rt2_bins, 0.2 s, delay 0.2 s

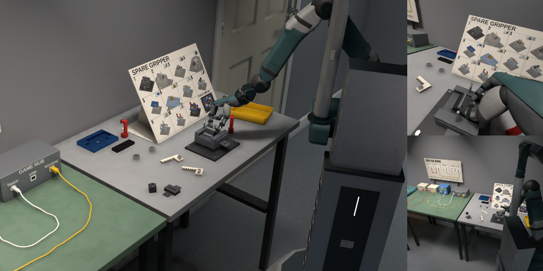R -10 548 82, -42 20 -89, 48 88 -3, 10, tips 15 29 125, 16 65 126, 6 44 74. Base. Camera -1750 290 1017, 86 15 -49, 20 -98 6

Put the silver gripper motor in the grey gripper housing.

0 128 128 128 128 128 128 255 128 131 128 128 125 128 128 128 128 128 128 128
